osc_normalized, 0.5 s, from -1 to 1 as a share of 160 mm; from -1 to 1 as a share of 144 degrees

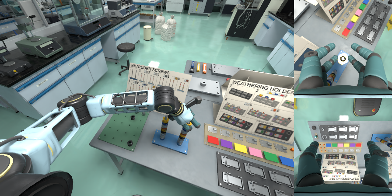R 359 -427 432, 0 0 -100, 0 100 0, 112, tips 19 -66 131, 19 66 131, -19 66 131, -19 -66 131. L 472 -64 235, 33 -55 -77, -86 -51 0, 37, tips 19 27 131, 19 -26 131, -19 -20 133, -19 21 133. Base. Head 19 46. Camera 129 24 686, 66 23 -72, 32 -95 0

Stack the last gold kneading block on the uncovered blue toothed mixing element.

[0.000, 0.000, 0.000, 0.000, 0.000, 0.000, -1.00, 0.000, 0.000, 0.000, 0.000, 0.000, 0.000, 0.000, 0.000, 0.000, 0.000, 0.000, 0.000, 0.005, 0.002, -0.086, 0.000, 0.000, 0.000, 0.33, 0.000, 0.000, 0.000, 0.000, 0.000, 0.000, 0.000, -0.057, 0.013, 0.000, 0.057, 0.013, 0.000, 0.000, 0.000, 0.000, 0.000]
